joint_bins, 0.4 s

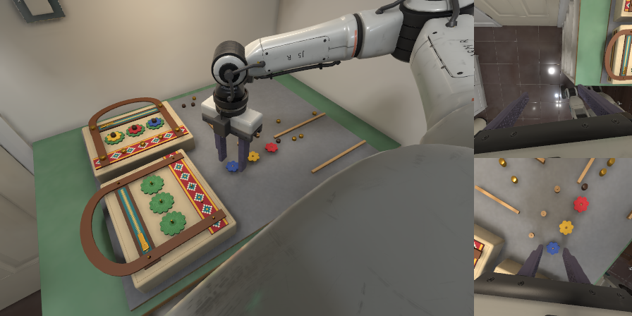R joints 101 61 -112 109 -89 77 -57, 428 -300 43, 0 0 -100, -97 -24 0, 51. L joints 145 60 -126 113 118 -93 45, 380 300 247, 0 0 -100, 0 -100 0, 128. Torso joints 373. Base. Head -41 48. Camera 129 -52 490, 50 -44 -75, -66 -75 0

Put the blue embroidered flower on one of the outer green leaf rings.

122 127 126 127 124 123 128 102 128 128 128 128 128 128 128 255 128 128 128 128 128 128
